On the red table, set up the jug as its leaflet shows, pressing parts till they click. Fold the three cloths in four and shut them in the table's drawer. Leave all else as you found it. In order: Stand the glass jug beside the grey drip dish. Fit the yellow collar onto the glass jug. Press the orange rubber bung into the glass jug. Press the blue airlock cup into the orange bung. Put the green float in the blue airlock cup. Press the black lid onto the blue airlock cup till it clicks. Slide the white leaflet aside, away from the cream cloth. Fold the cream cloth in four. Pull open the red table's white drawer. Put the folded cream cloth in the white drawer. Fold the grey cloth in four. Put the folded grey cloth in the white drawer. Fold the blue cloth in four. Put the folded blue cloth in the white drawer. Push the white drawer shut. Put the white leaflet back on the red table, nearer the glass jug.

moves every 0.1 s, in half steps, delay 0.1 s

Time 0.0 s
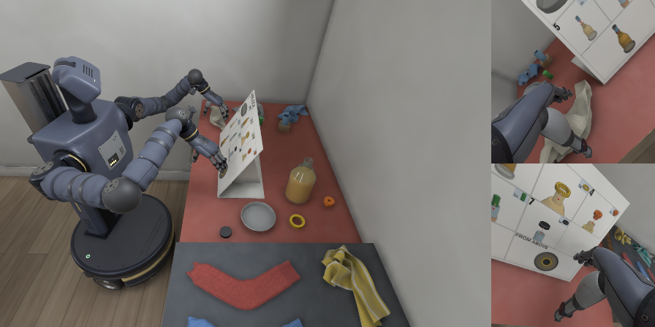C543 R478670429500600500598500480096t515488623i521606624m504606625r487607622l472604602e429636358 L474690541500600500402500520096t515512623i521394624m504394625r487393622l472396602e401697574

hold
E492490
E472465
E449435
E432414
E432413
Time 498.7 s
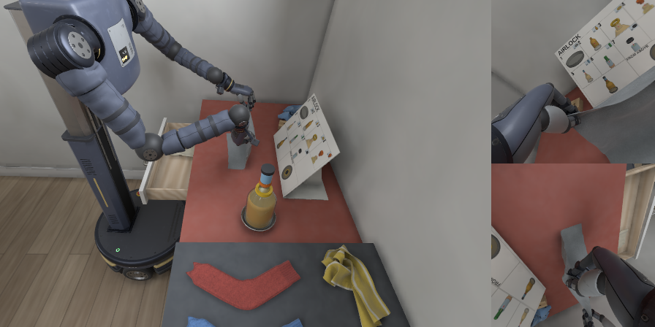C543 R520662463559545567441580498000t515543624i522551626m504547625r487547621l473549609e434638411 L518662520534594501406534497000t515459625i521449626m504450626r487453622l472451609e421622575

R527526502500500506500e532482497 L529526502500500513500
R527524502498500506500e533480495 L529526500500500513500
R525524499498500506500e531480501 L527524500498500512500
R525524501500500506500e532478499 L525524501499500510500
R523524501500500506500e533476493 L524522503501500511500
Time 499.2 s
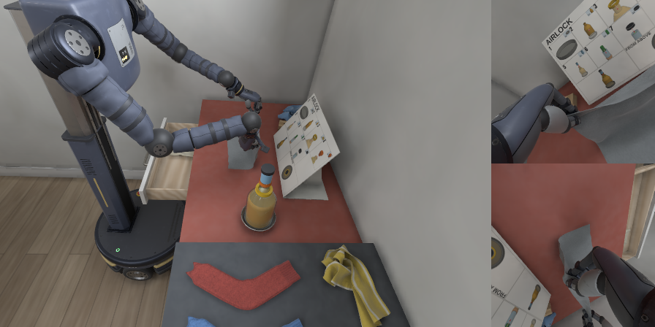C543 R528670463556550567435576497000t515543624i522551626m504547625r487547621l473549609e442633411 L526670520522598501402522497000t515459625i521449626m504450626r487453622l472451609e429622571

R521522498500500506500e530476497 L523522501501500511500
R520520498500500506500e527478506 L521520500499500510500
R518518501498500506500e527478508 L519520499500500508500
R516518503498500506500e526478504 L516518501500500506500
R514516502e524478503 L516516501500500506500
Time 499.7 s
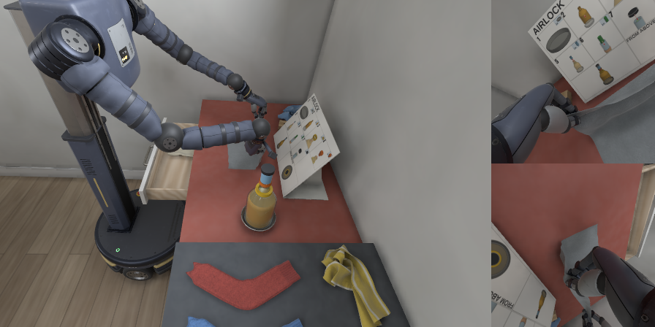C543 R533676464553553567431572497000t515543624i522551626m504547625r487547621l473549609e450627411 L531676520513599501401513497000t515459625i521449626m504450626r487453622l472451609e435622566

R513512500501500502500e520478502 L513514500500500506500
R509508498e514486502 L508506500
R502504499499500502500
hold
hold
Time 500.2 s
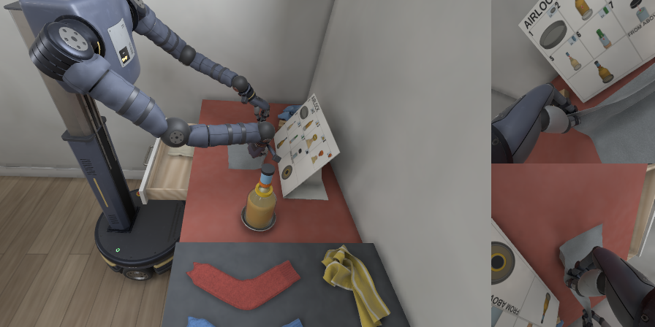C543 R536679464551554567429571497000t515543624i522551626m504547625r487547621l473549609e454622412 L534679520509600501400509497000t515459625i521449626m504450626r487453622l472451609e438621563

hold
hold
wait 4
R492498498 L492500500501498498500
R486496498 L486498498499498496500
R480496496 L480498498500500494500
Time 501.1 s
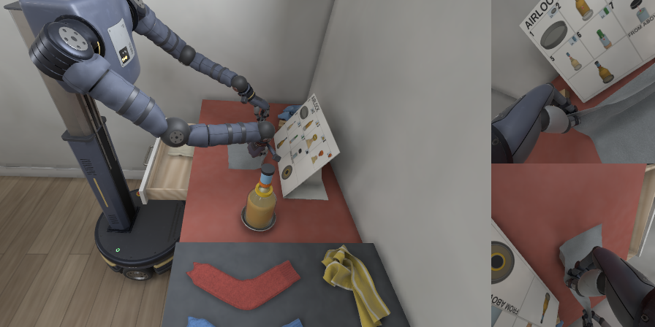C543 R536679464551554567429570497000t515543624i522551626m504547625r487547621l473549609e454623412 L534679520509600501401509496000t515459625i521449626m504450626r487453622l472451609e438622564

R480496498 L480496498500500492500
R478498497 L477498499500500492500
R478498497501500498500 L476498497500500492500
R476498497 L474500496500498492500
R472498496500498500500 L472498496501498490500
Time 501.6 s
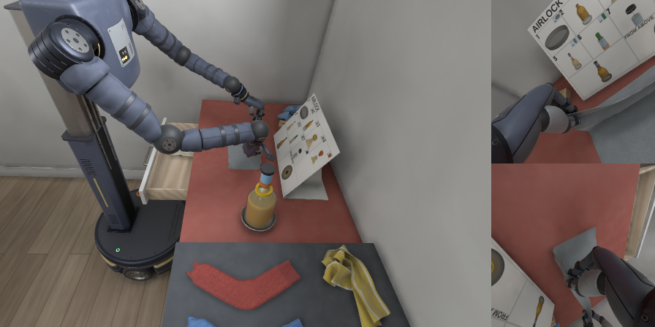C543 R530678463551554566430571497000t515543624i522551626m504547625r487547621l473549609e448628409 L528678520516599501401516496000t515459625i521449626m504450626r487453622l472451609e432624567

R470498495500498500500 L470498497502500488500
R472500496 L470502497500500487500e469506512
R471504498 L470504495499498489500
R470506495 L468506496501498490500
R468508495501498498500 L468510496502500488500
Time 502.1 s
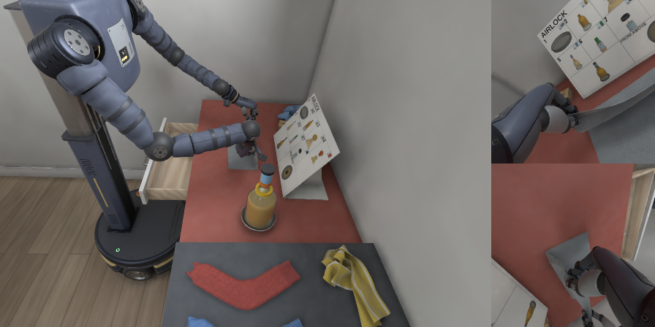C543 R522678462551554567430571496000t515543624i522551626m504547625r487547621l473549609e441633406 L521678519527596502404527495000t515459625i521449626m504450626r487453622l472451609e423626569

R468510495 L468512496502500488500
R470510497 L468514496500498487500
R472512496 L468514495500498487500
R472516496500498500500 L470518495502500488500
R472518496 L472518496502500486500
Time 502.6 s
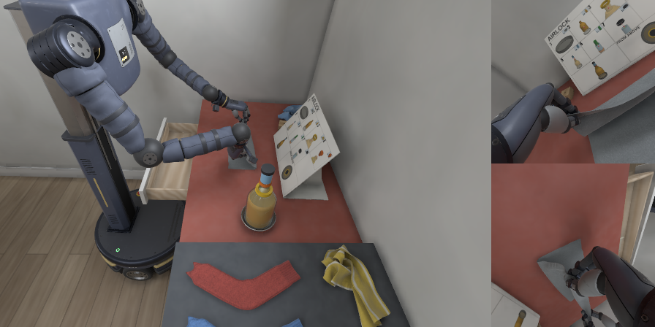C543 R514681461551553567431572496000t515543624i522551626m504547625r487547621l473549609e434638403 L512681518537593503407537494000t515459625i521449626m504450626r487453622l472451609e412630569

R474518496 L472520496500498485500
R474520496501500498500 L472520496500498487500e467512490
R476518497 L474522496501498490500
R478520496 L478522497501498490500
R480520496500498500500 L480522498502500488500
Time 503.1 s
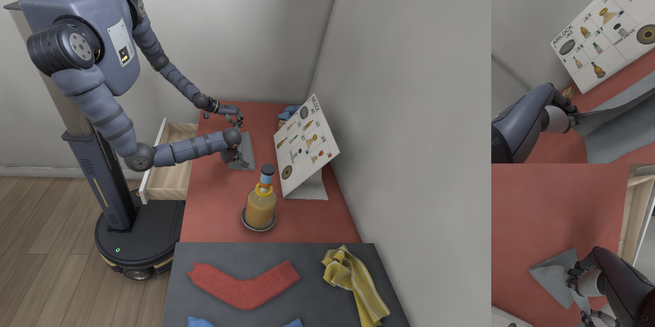C543 R507686460551553568431573496000t515543624i522551626m504547625r487547621l473549609e427641401 L505686517548588504413548493000t515459625i521449626m504450626r487453622l472451609e403634566

R482520497 L480520498502500488500
R484518497 L480520498501498490500
R484518497 L482518497501498490500
R486516498 L484518497500500492500
R486516498 L486516498500500492500
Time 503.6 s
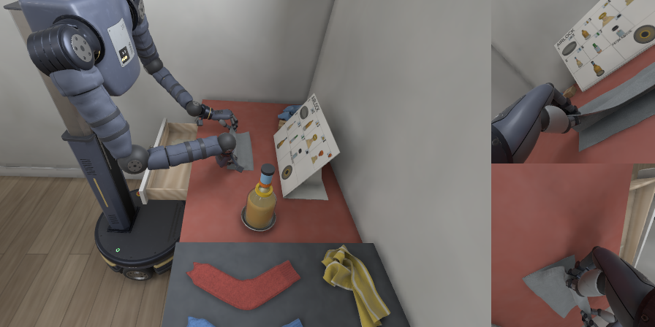C543 R502691459551552568432573495000t515543624i522551626m504547625r487547621l473549609e422643400 L500691516556582505418557493000t515459625i521449626m504450626r487453622l472451609e396637562

R488514498499500498500 L488516498500500494500
R490512499 L490512499500500494500
R494506500500498500500 L494506498
hold
hold
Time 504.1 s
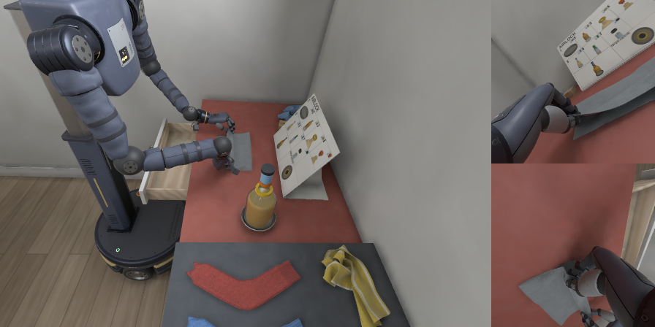C543 R499694459551552568432573494000t515543624i522551626m504547625r487547621l473549609e419644399 L497695516561579505421561493000t515459625i521449626m504450626r487453622l472451609e394638560

hold
hold
R500496500 L500496500t501483494m500506497
R500494500t501508497i498494498m500502499r500505501l499505501 L500492500t501491496i500504498m500500498r500495500l499495500
R501494498t500494499i499506499m500512500r500512501l498511501 Lt500504499i500492500m500489500r499486501l498487501
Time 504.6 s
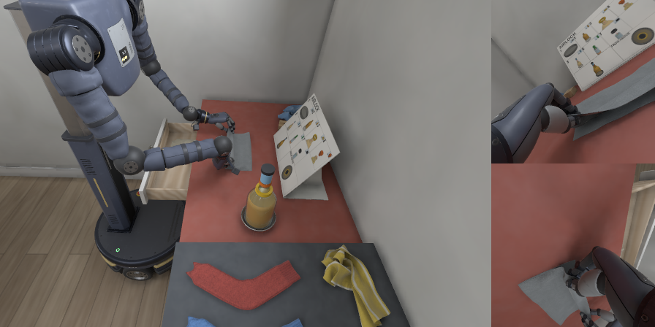C543 R499694459550552569432573494000t515543624i522551626m504547625r487547621l473549609e419644399 L498694516561579505421561493000t515459625i521449626m503450626r487453622l472451609e394638560

Rt500485500i499513500m500515500r500515501l499517501 Lt500514499i500486500m501481501r500483501l500481500
Rt501484500i499516499m500515500r501510499l500513500 Lt500516500i500484500m501486500r501489500l501486500
Rm500510500r500509499 Lt500512500m500492499r501491499l501492499
Rt500496500i500505500l501505499 Lt500504500i500496500l501496499
hold
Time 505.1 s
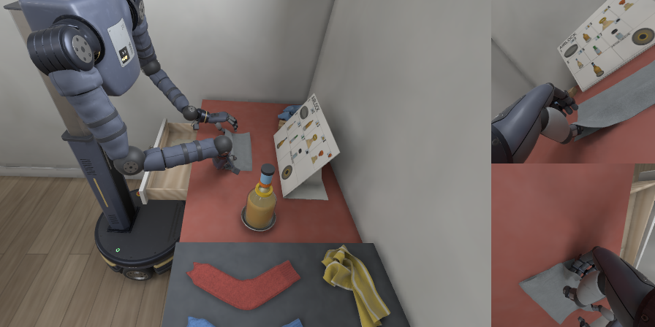C543 R499693459550552569432573494025t515527624i521567625m504566625r487564621l472566610e419644399 L498694516561579505421561493027t515474624i521432626m504433625r488434622l472431609e393638560

Ri500499500r500502500
Ri500499500
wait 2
R495500496 L492500506
R488500490 L486500510
R486498485 L481500513
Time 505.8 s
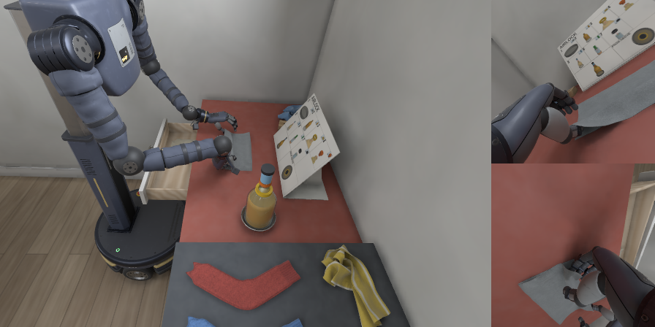C543 R499694458550552569432573494025t515527624i521567625m504567625r487568621l472570609e419644399 L497694517561579505421561493027t515474624i521432626m504432625r488432622l473430609e393637561

R486498483 L481500513
R488500484 L483500516
R486502483e487500479 L483498516
R486498483 L483494516
R484498483 L483492516
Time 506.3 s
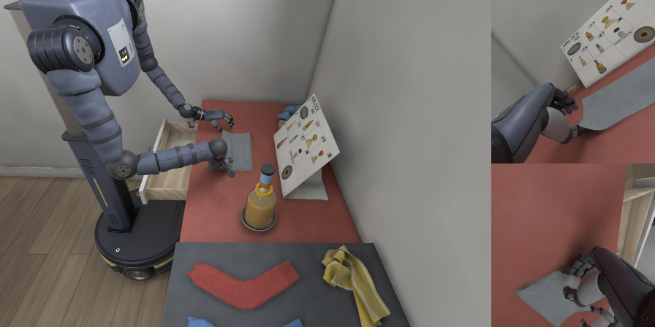C543 R495693454550553568432573494025t515527624i521567626m504567625r487568621l472570609e415644395 L492694521561579505421561493027t515474624i521432626m504432625r488432622l473430609e389635564

R484496483 L484486518499500502500
R484492483501502498500 L488480517499500504500
R484488485501502496500 L491478516500502506500
R483486487502504494500e467506498 L495476517500502508500
R483482488502504492500e461510511 L501472519499500510500
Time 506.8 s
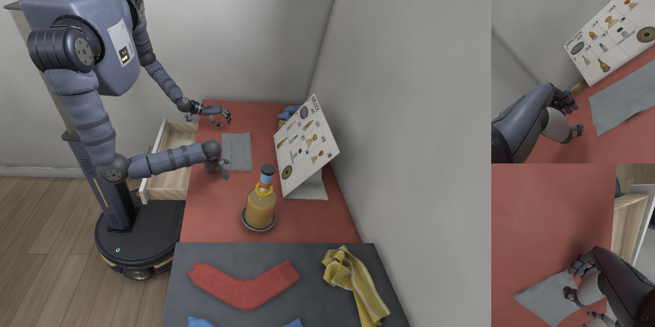C543 R491691449552551568433574495025t515527624i521567625m504567625r487568621l472570609e410645390 L488689525558581504419558494027t515474624i521432626m504432625r488432622l473430609e386631570

R481482492500504492500e460508507 L503470518499500510500
R484480491498504491500 L507470517498500512500
R484478491499504489500 L514472515498498514500
R483480493499502489500e465500498 L519472514500498515500
R485480493497502489500e465502506 L519474514500498515500
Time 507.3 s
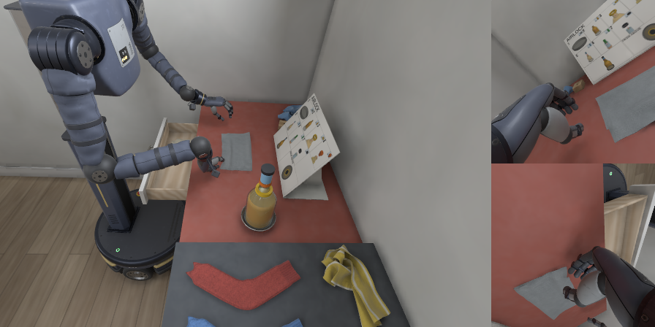C543 R486685447559546566440580498025t515527624i521567626m504567625r487568621l472570609e400646390 L490682530549587504413549492027t515474624i521432626m504432625r488432622l473430609e389624578

R487480494496500486500e466502509 L523474513500498515500
R487482494493500488500e469502507 L524478511498498514500
R492490498496500493500e482502505 L515486507499498510500
R498496499e493500502
hold
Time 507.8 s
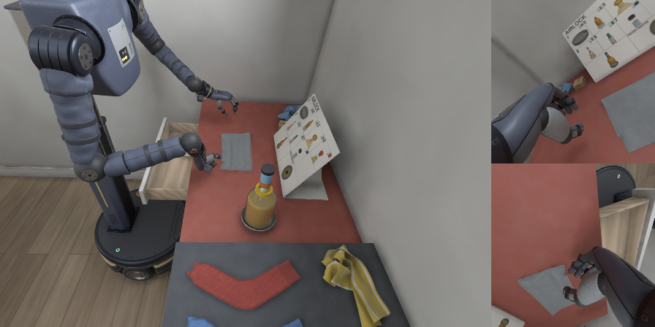C543 R484681445563543564448585495025t515527624i521567626m504567625r487568621l472570609e392646392 L494676532538592504408539490027t515474624i521432626m504432625r488432622l473430609e397620583

hold
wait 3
R500502500
hold
hold
hold
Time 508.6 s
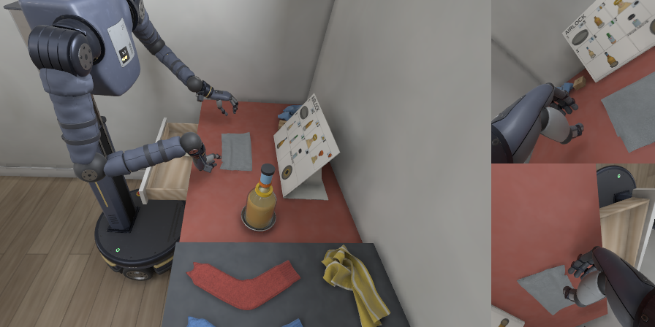C543 R484682445563543565448585495025t515527624i521567626m504567625r487568621l472570609e392646392 L494676532539592504408539490027t515474624i521432626m504432625r488432622l473430609e397620583

R500498500495496496500t500491500i500509500m500508500r500509500l500509500 L506496502499500502500
R500496500492492493500t500488500i500512500m500512500r500512500l500512500 L514494502499500504500
R499496498492490491500 L518490503501500504500
R499496498490490491500 L520490504501500504500
R498494499488490490500t500498500 L522488504498500506500
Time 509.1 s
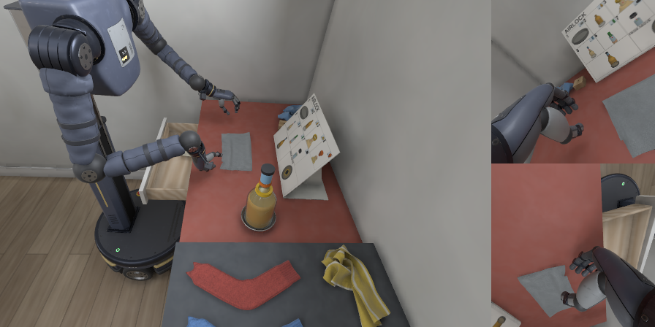C543 R484681445562543566452587487047t515516624i521578626m504578625r487579621l472581609e392646391 L497675533536593504407536490027t515474624i521432626m504432625r488432622l473430609e399619583

R498494499488490492500e496502507 L522490504498500506500
R498496499488490492500e492504519 L524488505500498506500
R498494499488490490500 L523488507500498506500
R498494499488490490500 L525488506500500508500
R498496499486490490500 L525488506500500508500
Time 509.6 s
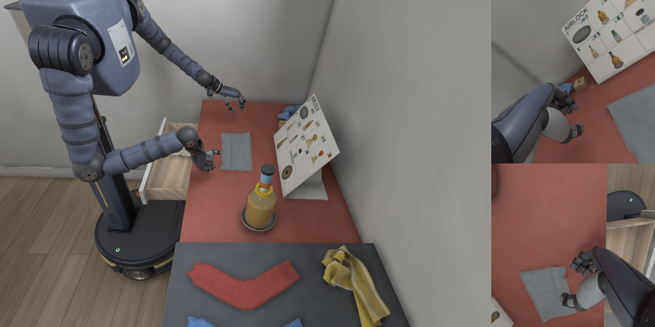C543 R483679445559546566462588473049t515515624i521579626m504579625r487579621l472581609e391646392 L503672534530595503405531489027t515474624i521432626m504432625r488432622l473430609e405618583

R500494500487488488500 L526488504500500506500
R498494499487488488500e492502506 L525488506500500506500
R499494498485488489500e486504519 L525486506498498508500
R498494499485488489500 L525486506498498508500
R498494501485488487500 L525488506500500506500
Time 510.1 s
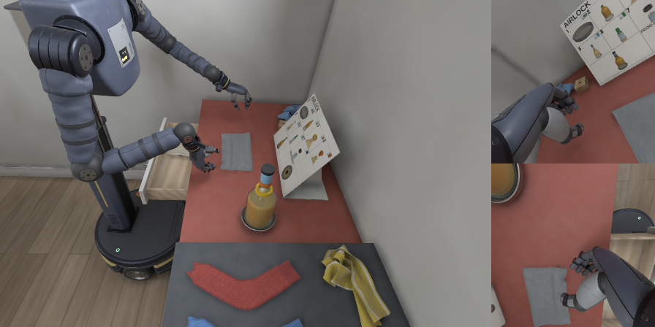C543 R482678445557548567475587458049t515515624i521579626m504579625r487579621l472581609e390646392 L510669536523597503404524488027t515474624i521432626m504432625r488432622l473430609e412616583

R498494499485488487500 L524488505500500506500
R498494499485488487500 L524488505500500506500
R498494499483488487500 L524488505498500506500e525490499
R498494499483488487500 L520490504498500506500e525490499
R498494501483488487500 L519490506500498506500
